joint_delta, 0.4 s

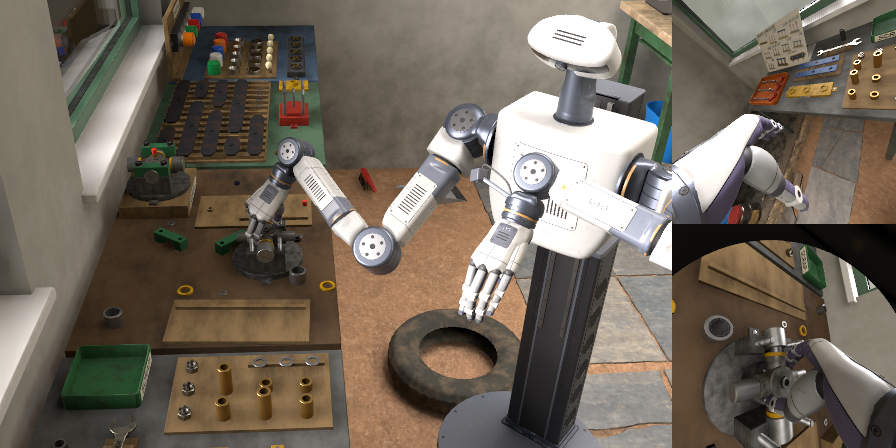R joints 48 6 77 110 -19 -107 -99, 355 -608 84, -13 -29 -95, 99 5 -15, 51, tips 19 17 124, 21 82 126, 8 83 125, -10 43 56, -22 42 51. L joints 102 35 -80 123 70 -97 85, 477 72 301, 0 0 -100, -100 0 0, 96, tips 15 12 123, 21 -106 124, 4 -106 125, -13 -107 122, -28 -104 102. Torso joints 681. Base. Camera 1435 559 1085, -64 -56 -52, -66 75 1

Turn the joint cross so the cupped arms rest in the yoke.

R498501501500501500500494t500501500i500500500m500500500r500500500l501500500 L500500500502500500501500 B500500500
